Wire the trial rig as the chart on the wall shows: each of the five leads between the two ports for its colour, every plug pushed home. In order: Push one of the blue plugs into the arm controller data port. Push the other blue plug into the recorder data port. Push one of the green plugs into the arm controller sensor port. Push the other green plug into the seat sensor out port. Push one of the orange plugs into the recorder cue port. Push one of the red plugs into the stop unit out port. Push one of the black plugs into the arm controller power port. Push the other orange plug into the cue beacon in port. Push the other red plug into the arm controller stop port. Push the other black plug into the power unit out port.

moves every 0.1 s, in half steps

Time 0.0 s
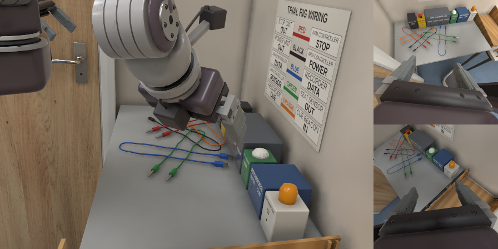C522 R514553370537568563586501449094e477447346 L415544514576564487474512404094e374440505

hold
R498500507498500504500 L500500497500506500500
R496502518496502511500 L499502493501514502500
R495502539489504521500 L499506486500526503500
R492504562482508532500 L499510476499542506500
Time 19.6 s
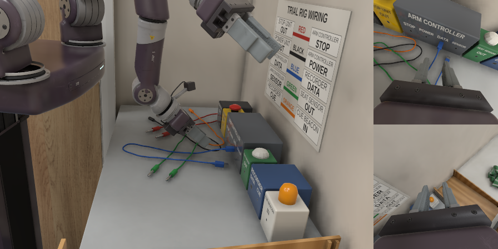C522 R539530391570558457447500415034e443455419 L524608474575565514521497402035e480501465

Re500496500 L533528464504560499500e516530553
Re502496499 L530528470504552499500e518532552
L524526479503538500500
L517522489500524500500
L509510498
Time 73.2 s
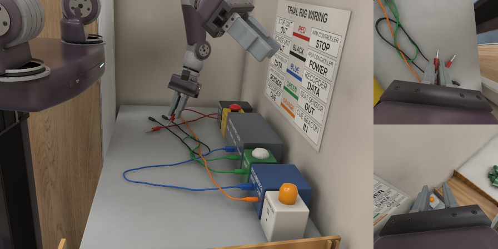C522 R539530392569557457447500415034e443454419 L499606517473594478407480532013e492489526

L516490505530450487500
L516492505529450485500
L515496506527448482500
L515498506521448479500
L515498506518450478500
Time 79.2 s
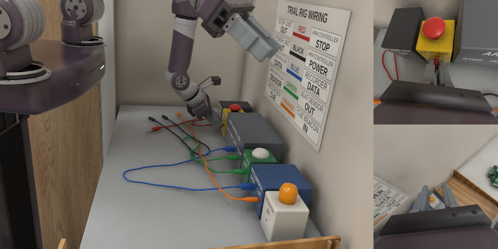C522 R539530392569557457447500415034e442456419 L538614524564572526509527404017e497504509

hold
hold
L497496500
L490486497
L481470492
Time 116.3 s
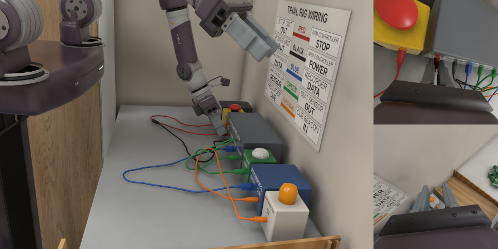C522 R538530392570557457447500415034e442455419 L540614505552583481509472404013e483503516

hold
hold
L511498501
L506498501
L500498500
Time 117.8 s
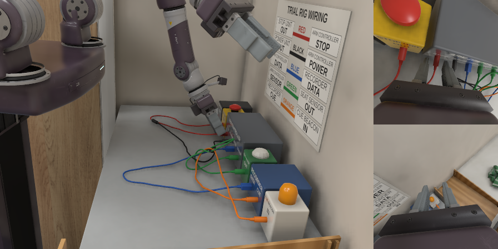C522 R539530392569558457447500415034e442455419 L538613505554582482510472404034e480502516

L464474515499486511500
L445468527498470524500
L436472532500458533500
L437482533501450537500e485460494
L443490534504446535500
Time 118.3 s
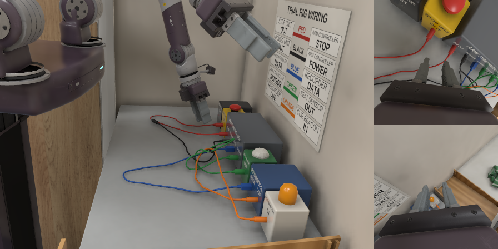C522 R539530392569557457447500415034e442455419 L523607513536593497548478415034e475491515

L446494534508444534500e493482488
L449496532512444531500e503490488
L453498531516444528500e505500486
L453498531520442525500
L455498530523442523500
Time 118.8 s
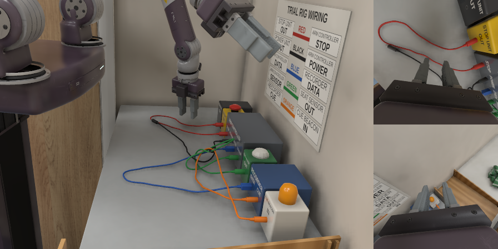C522 R539530392569557457447500415034e443455419 L510607522506598520588504452034e474489512

L455500530526442520500
L456500529529444515500
L456500529533444513500
L456500529536446510500
L456502529539448508500
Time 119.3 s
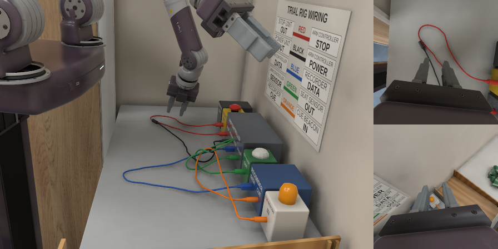C522 R539530392570557457447500415034e443455419 L499607530477588541597522507034e478496509

L458502530540450507500
L458504530544452504500
L456506531547454502500
Re500498500 L456510531546460500500e510560497
L458516530544464499500
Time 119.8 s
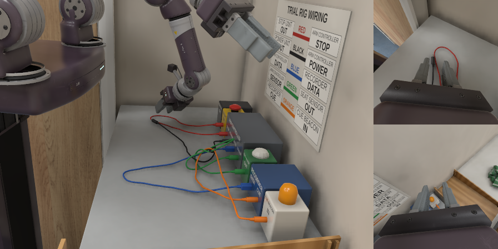C522 R539530392570557457447500415034e443455419 L487610539453566558583511555034e483509508

L464522525538472496500
L473526518524484499500
L484520512512494499500
L492508506
L496500501500500500500
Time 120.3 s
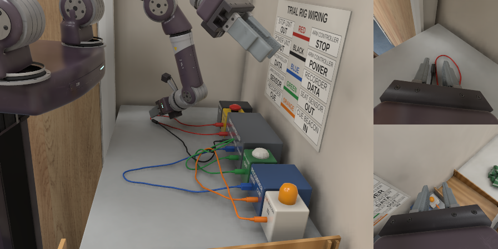C522 R539530392569557457447500415034e443455419 L482615542447557562576500565034e485519509

hold
hold
hold
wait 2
L497506500500500500484
L497512500
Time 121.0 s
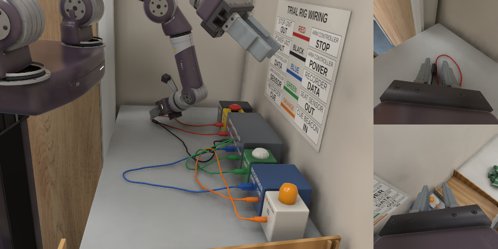C522 R539530392570557457447500415034e443455419 L482616542446557562576500565018e485520509

L497518500
L498522497
L498516497
L497508500
L494504499
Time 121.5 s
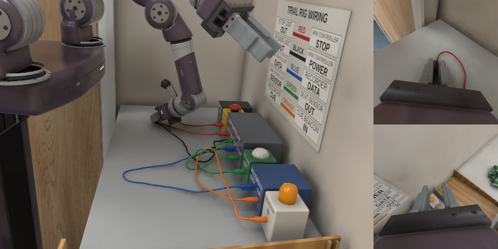C522 R539530392569557457447500415034e443455419 L482620542446557562576500565018e486524508

L492500496
L488500491
L487502490
L492504493
L495508496
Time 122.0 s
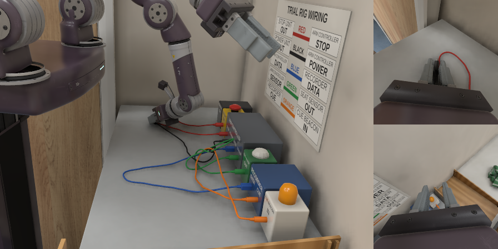C522 R539530392569557457447500415034e443455419 L480621540447557562576500565019e486524507

hold
hold
L497506500497500500481
hold
hold
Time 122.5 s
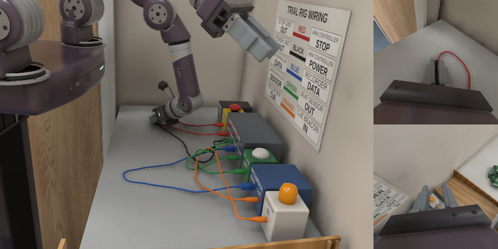C522 R539530392569557457447500415034e443455419 L480621540447557563576499565011e486525507

hold
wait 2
L496490501497500500500
L500470503498506501500
L513446517505522506500
L527432532513540510500
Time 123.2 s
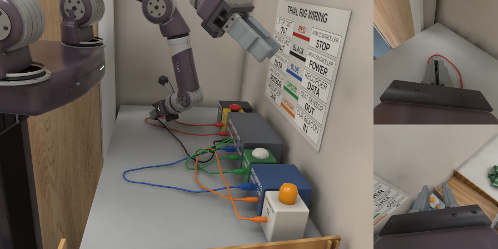C522 R539530392569557457447500415034e443455419 L482615542451556567581500559011e484519506

L537436537517552515500
L541452537518558517500
L546466533517560515500
L548474529515560516500
L550482522512562516500
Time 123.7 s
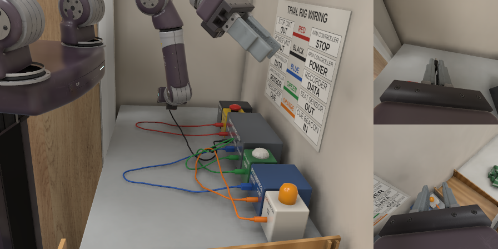C522 R539530392569558457447500415034e443455419 L493603551487540591599508511011e480515502

L549488515509564518500
L550494509506564518500e492496503
Re499502498 L549500505505562516500e502496509
L548506501502562516500e502496516
L551510494499564516500e498494527
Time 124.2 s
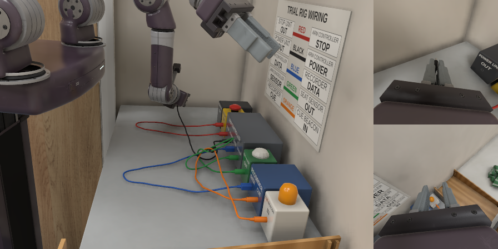C522 R539530392569558457447500415034e443455419 L507602554534536587586525456011e479513504

Re503500500 L546514487497562515500e504494535
L542518483497562515500e504494545
Re500502500 L543520477494564515500e498494557
Re500504500 L542522473490562513500e501494567
L542526470487562513500e506496574
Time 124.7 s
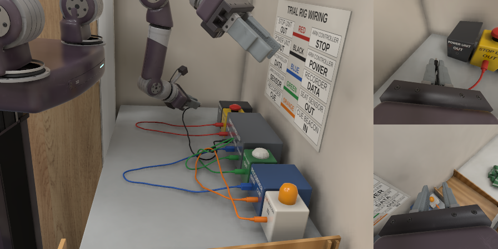C522 R539530392569558457447500415034e443455419 L520607549570546555544532416011e480512517

L545528470487560513500
L541524478491546507500
L535518486494530505500
L521510491495518504500
L512502496
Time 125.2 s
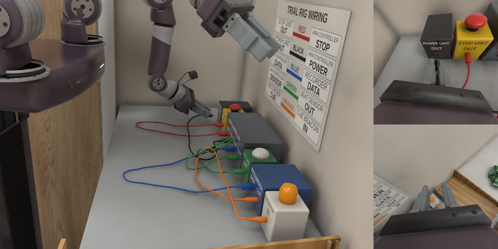C522 R539530392569557457447500415034e443455419 L530613544580555523509528404011e481513530

hold
hold
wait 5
L503500500
L508500501
L516498501500500497500
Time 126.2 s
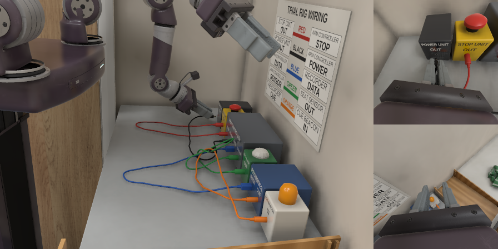C522 R539530392569557457447500415034e443455419 L531613544581555523508527404011e481513530

L518496501
L514498502
L510498503
L506498501
L506498501
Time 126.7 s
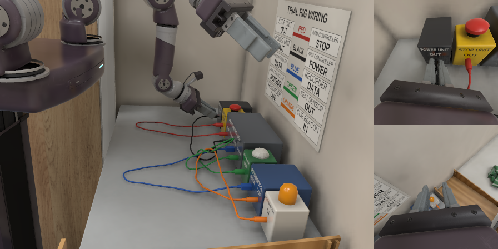C522 R539530392570557457447500415034e443455419 L535613544581554523509527404011e482513529

hold
hold
L511498501
L517498502
L521498501
L524496502
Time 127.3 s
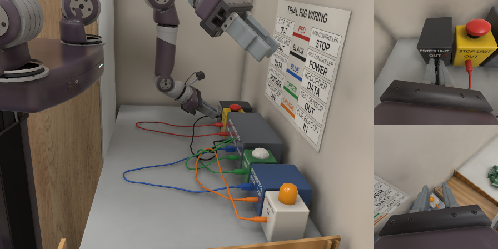C522 R538530392570557457447500415034e443455419 L536613544580555523509527404011e483513529

L520496503
hold
hold
L511496501
L506496501
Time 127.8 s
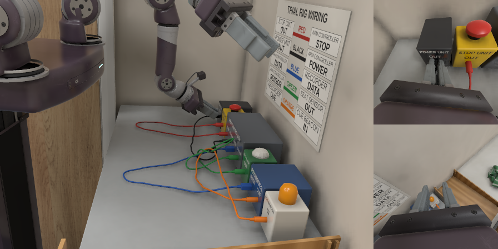C522 R539530392570557457447500415034e443455419 L537613544580555523509527404011e483513529

L499496498
L494496499
L493498498
hold
hold
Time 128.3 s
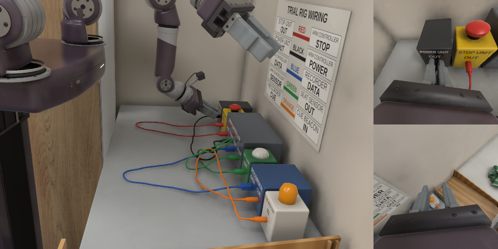C522 R539530392569557457447500415034e443455419 L537613544581554523509527404011e482514529

L494498499500500500523
hold
hold
hold
L493494498
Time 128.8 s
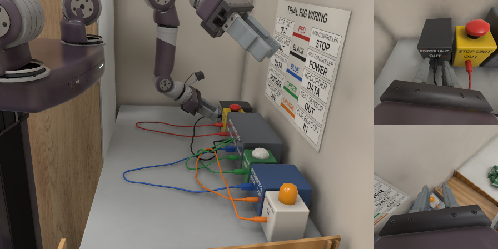C522 R539530392569557457447500415034e442455419 L536613544581554523509527404034e482514529

L484486495
L467466493
L448444492
L438424492
L435408495
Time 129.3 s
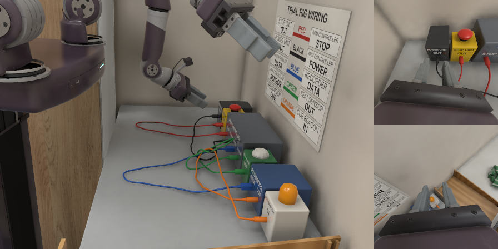C522 R539530392569557457447500415034e443455419 L523599542581554523509527404034e476502529

L442404497
L449410499
L462428499
L474452500
L487472503
